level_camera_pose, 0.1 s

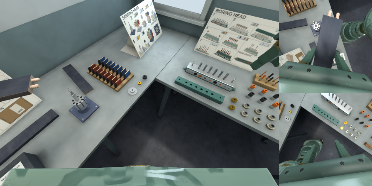R 361 227 262, -3 98 18, 98 0 18, 60. L -404 244 175, 24 96 10, 35 1 -94, 61. Base. Head 0 55. Camera 605, 0 82 57, 100 0 0
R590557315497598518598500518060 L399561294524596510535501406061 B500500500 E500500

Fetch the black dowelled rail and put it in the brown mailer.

R590557316497598517598500518060 L399561294524597510535501406051 B495501504
